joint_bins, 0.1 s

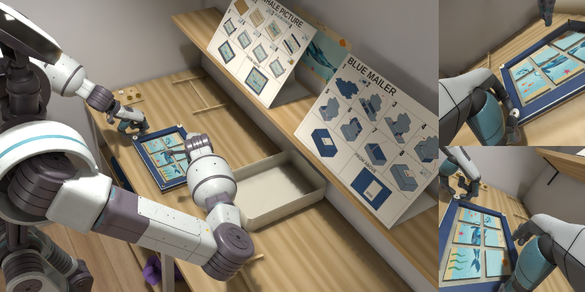R joints 67 31 -84 105 43 -42 22, 583 132 94, 7 15 -99, 50 85 16, 110, tips 22 -7 153, 34 123 155, 9 123 155. L joints 16 82 -46 124 16 -43 72, 453 404 44, 0 1 -100, -100 0 0, 5, tips 25 -38 134, 27 -71 136, 9 -56 81. Torso joints 548. Base. Camera -25 -972 1342, 40 61 -68, 86 -51 5

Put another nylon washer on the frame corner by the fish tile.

128 128 128 128 128 128 128 235 128 128 128 128 128 128 128 128 128 128 128 128 128 128 128 128 0 128 128 128 128 128 128 128 128 128 128 128 128 128
